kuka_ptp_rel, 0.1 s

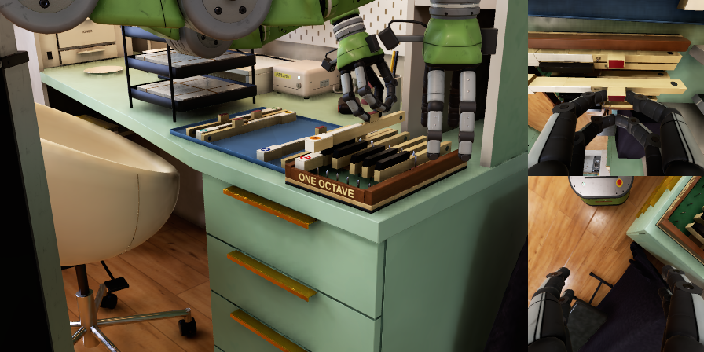R joints -32 29 42 37 128 137 70, 553 94 176, 0 0 -100, 0 100 0, 126, tips 18 -74 147, 18 74 147, -18 74 147, -18 -74 147. L joints 47 -11 60 56 72 -126 -123, 464 442 116, 37 -27 -89, 59 81 0, 19, tips 19 18 145, 18 -17 145, -18 -5 141, -18 5 141. Torso joints 683. Base. Camera 472 -701 407, -19 92 -35, 98 19 -3

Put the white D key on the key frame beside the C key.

L: PTP_REL {A1 0.16, A2 0.03, A3 -0.40, A4 -0.04, A5 0.21, A6 0.46, A7 -0.47}
L: GRIP(4.6)
